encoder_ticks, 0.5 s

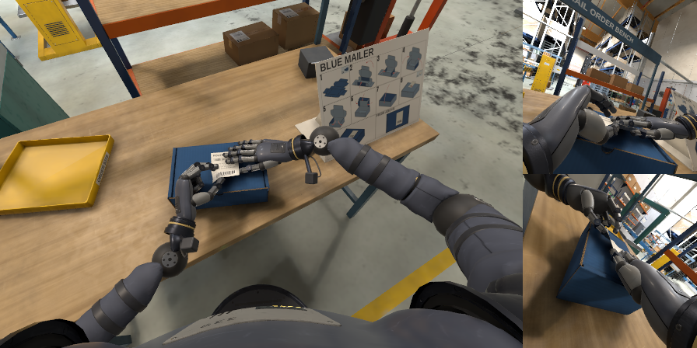R joints 38 36 -57 94 89 -44 -49, 498 -29 855, 8 33 -94, 20 92 34, 30, tips 56 104 75, 27 144 96, 5 154 101, -18 145 97, -40 123 85. L joints -12 33 -38 118 85 31 -15, 445 82 938, 67 -71 -24, -69 -46 -56, 20, tips 14 -27 124, 23 -62 126, 6 -62 125, -10 -41 62, -22 -40 55. Torso joints 730. Base. Head -5 57. Camera 118 -6 1428, 54 -5 -84, -9 -100 0
2479,2453,1402,3113,3058,1544,1487,30,56,104,75,27,144,96,5,154,101,-18,145,97,-40,123,85,1916,2427,1613,3386,3013,2398,1873,20,14,-27,124,23,-62,126,6,-62,125,-10,-41,62,-22,-40,55,730,0,0,2048,1991,2698

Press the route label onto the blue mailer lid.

2491,2448,1386,3104,3033,1529,1513,15,56,104,75,27,137,104,3,145,111,-17,141,102,-40,122,86,1916,2427,1615,3386,3017,2397,1871,16,16,-31,125,23,-62,125,6,-62,125,-10,-41,65,-21,-39,60,730,0,0,2048,1992,2698
